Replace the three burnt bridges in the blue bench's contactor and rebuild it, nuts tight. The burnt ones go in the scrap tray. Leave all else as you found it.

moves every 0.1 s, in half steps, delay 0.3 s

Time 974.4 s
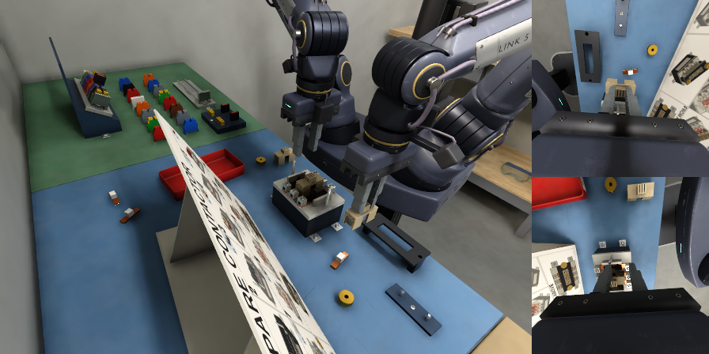C538 R527590384500600501584499555031e508512461 L549592343500600500416500446017e618504368

L507524490
R499500502 L502510501
hold
hold
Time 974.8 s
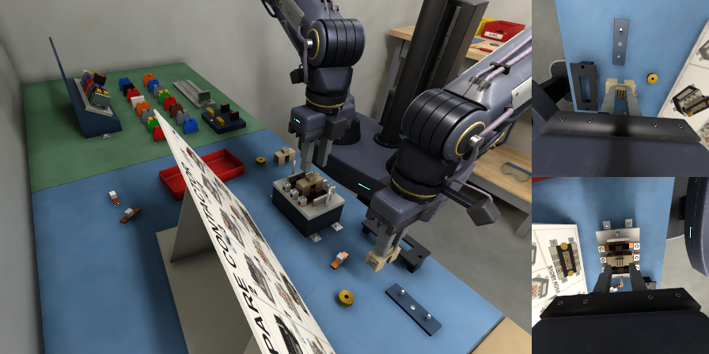C538 R529590374500600501584500554031e509516448 L556602332500600500416500446017e619506364

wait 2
R500498503
hold
L498498503
hold
L500498503
hold
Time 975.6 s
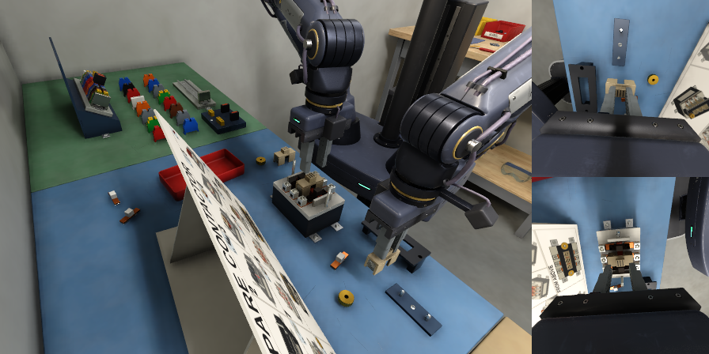C538 R529590374500600500584500555031e509516448 L556603332500600500416500446017e618507363

R500500503 L502502501
R500512503 L502514501500498500500
R500524503500502500500 L500530503
R500526503 L500536503
R500522503 L502534501
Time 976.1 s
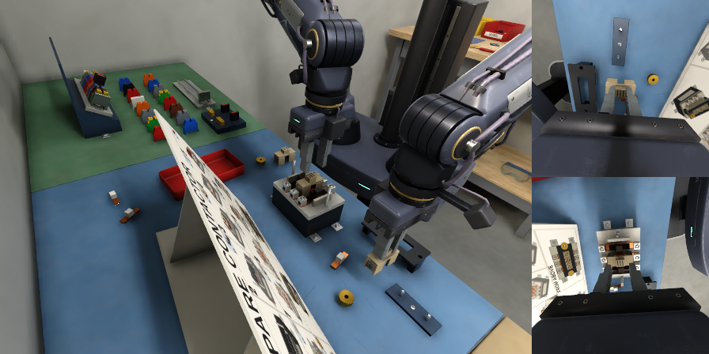C538 R529590374500600500584500555031e509516448 L556603332500600500416500446017e618507363

R500518503e491510496 L502524501
R502512501500500500482 L500514503
R502506501 L500508503
R500502503 L500504503500500500514
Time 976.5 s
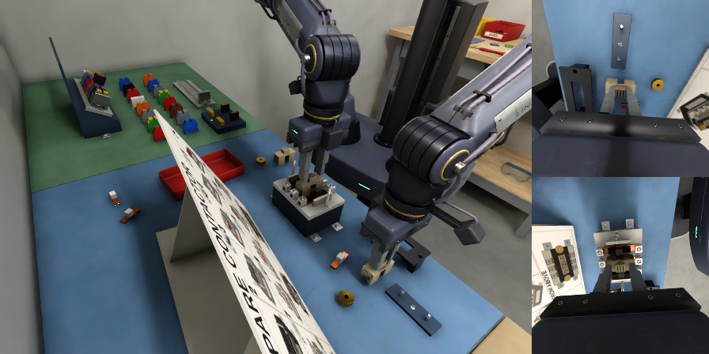C538 R529596374500600500584500554031e508517447 L556611332500600500416500445017e616508361

hold
hold
hold
hold
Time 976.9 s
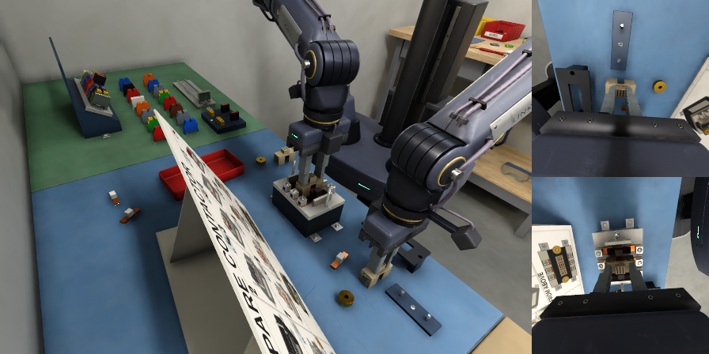C538 R529597374500600501584500554024e507518446 L556613333500600500416500445017e615509360

R499500502500500500495
hold
hold
hold
R500486503
